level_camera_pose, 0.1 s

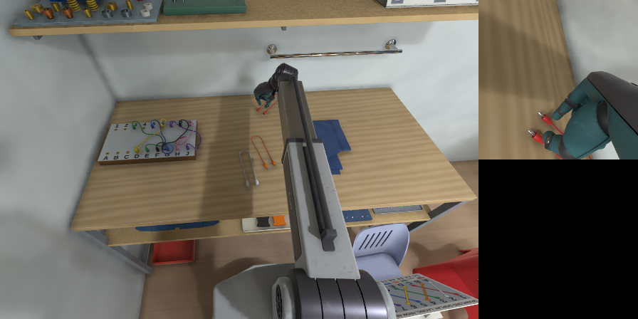R 113 701 852, 15 98 11, -80 6 60, 5, tips 15 31 122, 16 65 123, 6 36 87, -9 32 78, -18 32 70. Base. Head -5 53. Camera 1606, 0 80 60, 100 0 0
R528675463515598511420506560005t500500500i500500500m500500500r500500500l500500500 B500500500 E500500

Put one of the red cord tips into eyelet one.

R529679464515598511420506559005i500500501
